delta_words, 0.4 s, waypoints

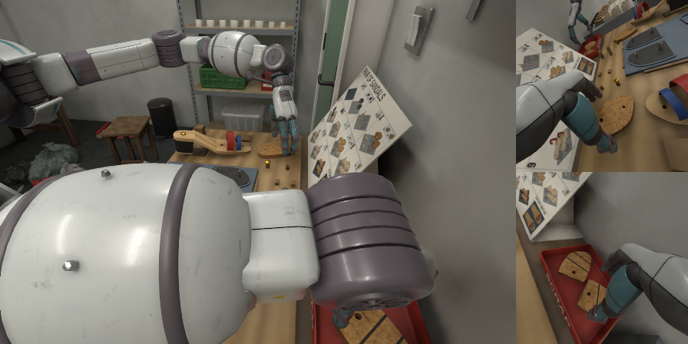R 171 380 197, 1 100 0, 90 -1 44, 93, tips 21 1 153, 30 114 155, 5 115 154. L 75 415 740, 0 100 -2, -27 2 96, 107, tips 22 6 153, 30 -121 155, 6 -122 154. Base. Camera 463, 0 59 81, 100 0 0

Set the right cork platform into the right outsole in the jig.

R down 1 tipaway 0 close 1t500500500i500500500m500500500 L down 2 close 2t500497500i500502500m500502500 B500500500
